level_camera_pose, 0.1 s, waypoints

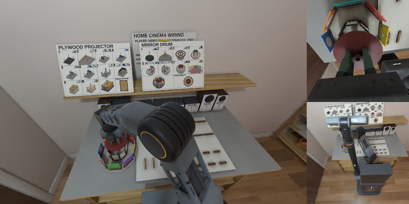R -202 545 353, 1 100 0, 99 -1 11, 25. Base. Head -6 39. Camera 740, 0 63 78, 100 0 0
R449636338501600500599499511025 B500500500 E500500

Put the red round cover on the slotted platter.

R447641339500600501600500510000 B501500500 E497501
